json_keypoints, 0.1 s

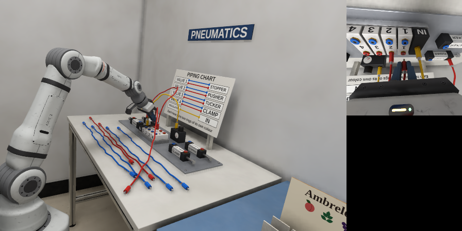R 708 -116 922, 61 -26 -75, 40 92 0, 13. Base. Camera -343 -658 1240, 90 37 -24, 40 -91 11
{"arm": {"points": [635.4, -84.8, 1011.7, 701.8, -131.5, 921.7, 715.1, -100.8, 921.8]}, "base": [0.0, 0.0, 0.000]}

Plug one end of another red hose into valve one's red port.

{"arm": {"points": [635.4, -85.8, 1006.4, 704.4, -126.5, 916.5, 712.5, -107.7, 916.5]}, "base": [-0.2, 0.0, 0.000]}
